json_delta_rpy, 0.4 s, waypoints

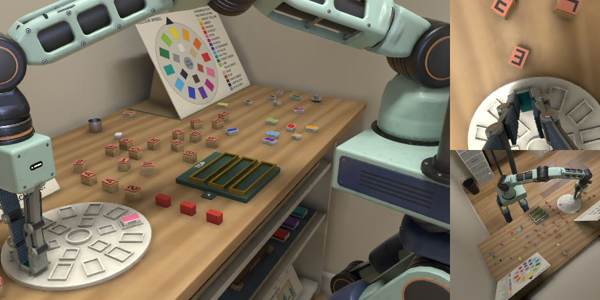R 337 600 35, 0 1 -100, 98 20 0, 18. Base. Camera -229 817 435, 61 -69 -40, -75 -66 0

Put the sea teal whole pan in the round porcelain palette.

{"arm": {"position": {"x": 0.0, "y": 0.2, "z": -1.2}, "rotation": {"roll": -0.3, "pitch": 0.3, "yaw": 0.0}, "grip": 0.24}, "base": {"forward": -0.1, "left": -0.2, "turn_left": 0.0}}
